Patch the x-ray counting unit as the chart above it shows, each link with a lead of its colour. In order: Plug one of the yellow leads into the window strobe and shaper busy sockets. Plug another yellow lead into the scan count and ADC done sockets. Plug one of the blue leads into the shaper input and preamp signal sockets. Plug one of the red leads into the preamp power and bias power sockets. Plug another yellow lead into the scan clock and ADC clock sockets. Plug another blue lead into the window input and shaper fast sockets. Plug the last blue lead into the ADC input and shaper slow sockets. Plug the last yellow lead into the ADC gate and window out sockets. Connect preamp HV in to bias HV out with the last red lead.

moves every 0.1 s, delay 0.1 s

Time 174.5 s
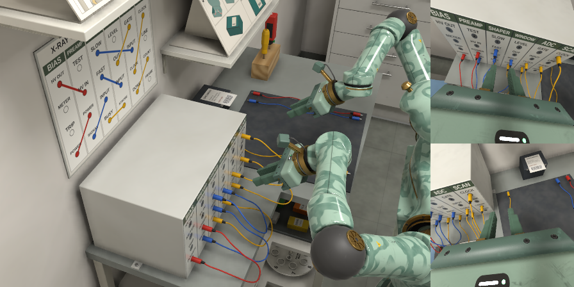C541 R556709530429564529538500593026e637661571 L528710461429564529538499593026e554669374

B503459485
R501499501500500500500 B504450483
B504443480
B505438478
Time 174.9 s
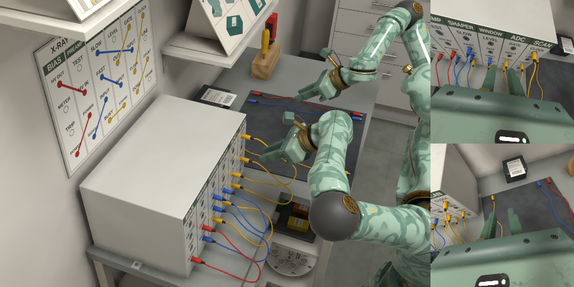C541 R565709553430564532542500591026e646661588 L534710485431564532542499591026e556669394

B505434477
R501500500 B505432477
L501499499 B505432476
B505435477
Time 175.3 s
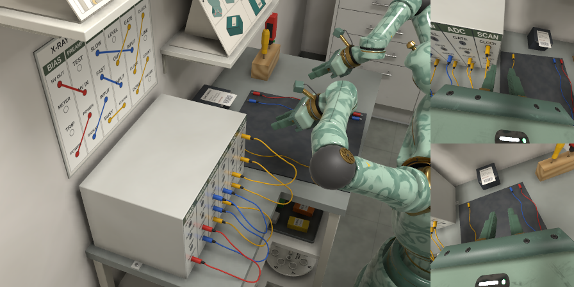C541 R584709590433564537548500587026e669661621 L547710524433564537548500587026e563669435

B504440479
B504446481
B504455484
B503464488
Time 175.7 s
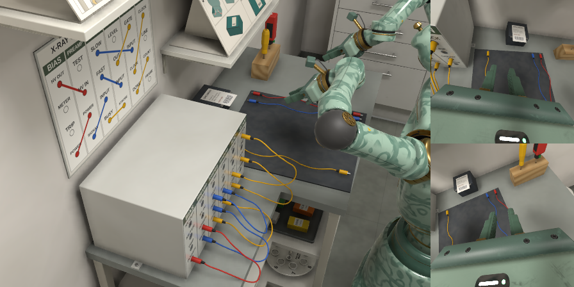C541 R599709616435564541553500585026e686661642 L559709553435564541553500585026e570669463

B502475491
B501486495
hold
L499500498500500500500
